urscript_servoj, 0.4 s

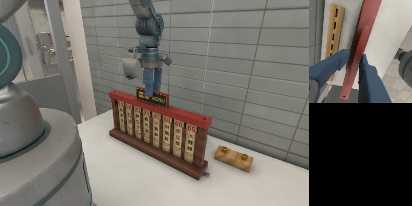R joints -15 30 117 0 33 -92, 484 124 283, -2 -1 -100, -96 -29 2, 30. Torso joints 310. Base. Camera 102 -425 534, 54 74 -40, 80 -60 0
servoj([-0.2679, 0.5257, 2.0496, -0.0019, 0.5845, -1.5971])
rq_move(169)
set_torso([0.310])
set_base([0.000, 0.000, 0.0000])

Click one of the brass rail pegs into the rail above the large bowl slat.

servoj([-0.1502, 0.4168, 2.0295, -0.0054, 0.7149, -1.7124])
rq_move(146)
set_base([0.000, 0.000, 0.0001])
